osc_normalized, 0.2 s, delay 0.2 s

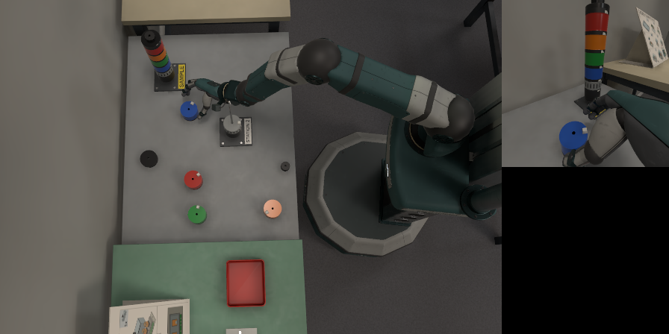R 729 -101 59, 50 39 -77, 62 -79 0, 76, tips 15 1 124, 21 92 125, 4 92 125. Base. Camera 482 402 1478, 3 -22 -98, -99 -11 0

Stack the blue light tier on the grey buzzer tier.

[0.028, 0.017, -0.052, 0.000, 0.000, 0.000, -0.32, 0.001, 0.012, 0.000, 0.000, -0.010, 0.000, 0.000, -0.013, 0.000, 0.000, 0.000, 0.000]
